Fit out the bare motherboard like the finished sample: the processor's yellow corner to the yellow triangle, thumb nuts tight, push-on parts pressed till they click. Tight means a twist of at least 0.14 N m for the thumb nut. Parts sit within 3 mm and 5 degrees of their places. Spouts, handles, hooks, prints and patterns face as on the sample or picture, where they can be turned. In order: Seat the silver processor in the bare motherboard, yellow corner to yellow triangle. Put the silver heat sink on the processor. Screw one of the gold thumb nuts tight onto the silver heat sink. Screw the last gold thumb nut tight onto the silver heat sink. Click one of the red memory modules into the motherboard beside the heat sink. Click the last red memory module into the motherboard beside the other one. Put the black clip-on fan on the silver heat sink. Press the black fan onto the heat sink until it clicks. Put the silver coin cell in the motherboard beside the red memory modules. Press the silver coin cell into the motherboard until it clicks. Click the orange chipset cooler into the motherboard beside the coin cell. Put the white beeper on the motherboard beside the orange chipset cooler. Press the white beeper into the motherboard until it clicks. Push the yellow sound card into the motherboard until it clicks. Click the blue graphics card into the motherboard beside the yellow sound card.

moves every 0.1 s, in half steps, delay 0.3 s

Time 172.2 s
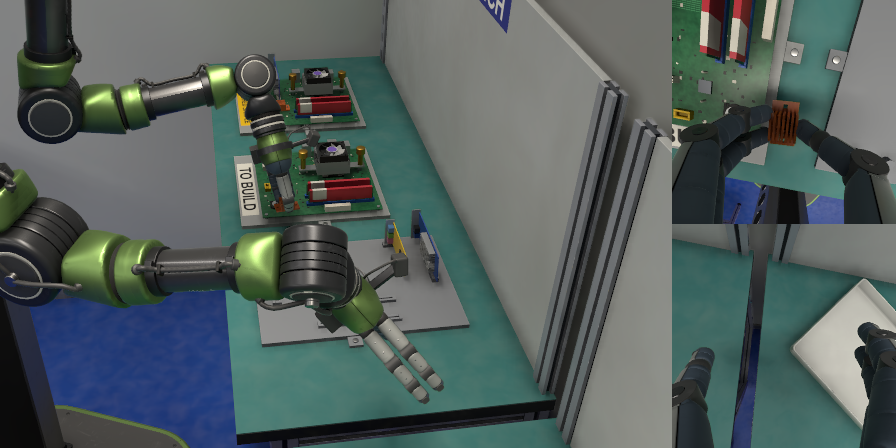C535 R526686439561579497528474407126t500425646i512574647m488574647e413649444 L481712567516598510526505404019t500517644i512482646m488482646e384659555

L496524571503510500500
L498518540
Lt500479491i500520492m500520492
Lt500482493i500517493m500517493
hold
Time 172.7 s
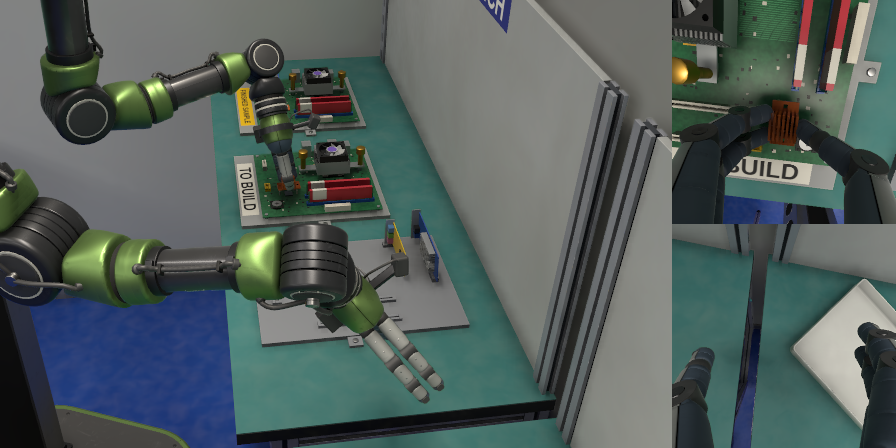C535 R526686439561579496528474407126t500425646i512574647m488574647e413649444 L480716591517598509518506402019t500517644i512482646m488482646e394660556

L497500500i500517494
hold
hold
L497504500
L496510498503502500500
L496514498
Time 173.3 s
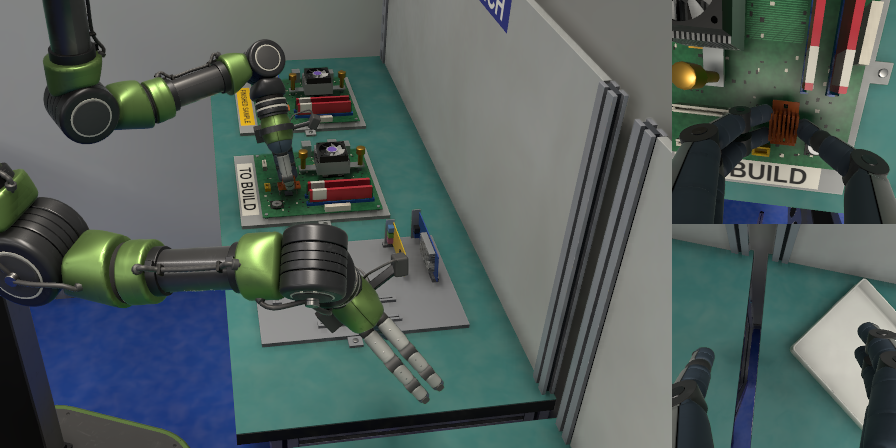C535 R526686439561579496528474407126t500425646i512574647m488574647e413649444 L480717593517598509517506402019t500518644i512482646m488482646e396660557

L496514498
L497514500
L497514500
L496520498
L493524498
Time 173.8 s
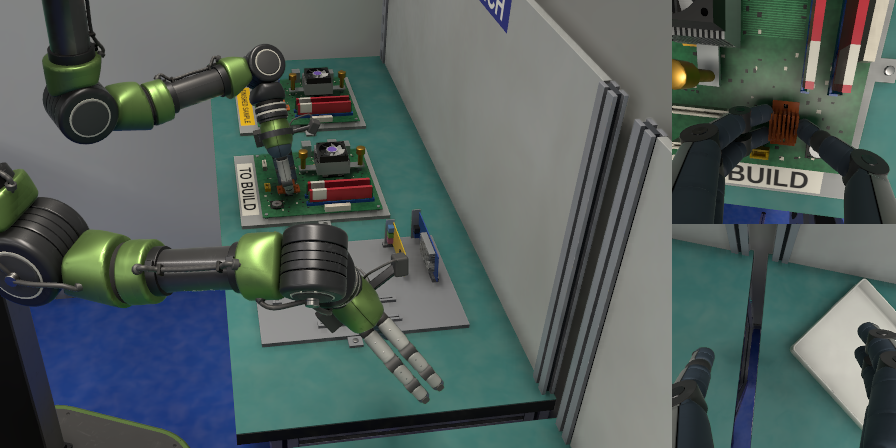C535 R526686439561579496528474407126t500425646i512574647m488574647e413649444 L480719592517598510516507402019t500518644i512482646m488482646e395660557

L493528498t500480492i500518493m500518493
L490532497t500477490i500520492m500520492
L490532497t500474486i500522491m500522491
Lt500473486i500523491m500523491
L492524499
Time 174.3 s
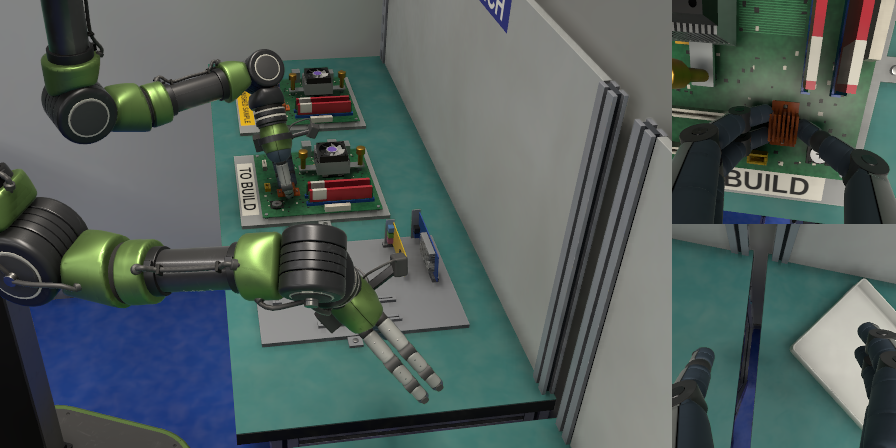C535 R525686439561579497528474407126t500425646i512574647m488574647e413649444 L480721592518598511516508402019t500518644i512482646m488482646e395660557

L493516500
L496504501
L498494501
L498492501
hold
